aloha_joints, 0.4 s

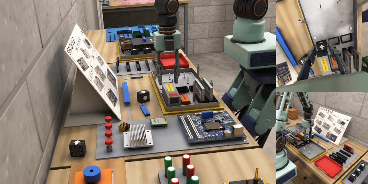R joints -23 26 3 114 -3 40 118, 429 189 62, 0 -1 -100, -100 0 0, 49. Torso joints 370. Base. Camera 638 1328 511, -7 -91 -40, -99 10 -6
[-0.398, 0.461, 0.059, 1.982, -0.051, 0.702, 2.061, 0.35, 0.370, 0.000, 0.000, 0.000]

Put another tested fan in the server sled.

[-0.363, 0.534, 0.109, 1.714, -0.080, 0.896, 1.833, 0.42, 0.370, 0.000, 0.000, 0.000]
